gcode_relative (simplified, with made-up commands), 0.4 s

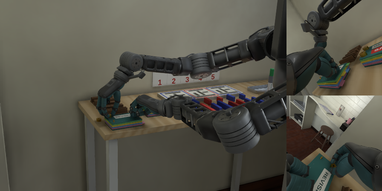R 692 -120 44, 1 1 -100, 83 55 1, 11, tips 16 34 123, 23 60 124, 6 61 125, -10 40 60. L 594 -129 37, 58 -35 -74, -63 38 -67, 0, tips 15 -48 122, 25 -49 125, 6 -50 126, -10 -41 62. Base. Camera 578 1203 541, -1 -95 -30, -100 1 2

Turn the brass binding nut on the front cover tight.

T1 G91 G1 X-0.6 Y0.3 Z-0.8 A-0.3 B0.7 C-40.4 S0.0
T1 M100 (thumb) 0.0 1.6 -0.7
T1 M100 (index) -0.1 -2.4 -0.3
T1 M100 (middle) -0.4 -2.3 -0.8
T1 M100 (ring) 0.0 1.2 -2.0
